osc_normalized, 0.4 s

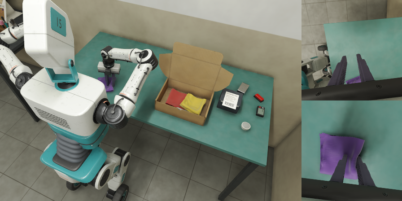R 412 45 14, -3 8 -100, 33 -94 -8, 28. L 372 327 178, 0 0 -100, 100 8 0, 30. Base. Camera -360 -579 1018, 58 25 -77, 40 -91 1

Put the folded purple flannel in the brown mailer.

[-0.007, 0.023, 0.001, 0.026, 0.022, -0.003, 0.72, 0.000, 0.000, 0.000, 0.000, 0.000, 0.000, 0.54, 0.000, 0.000, 0.000]
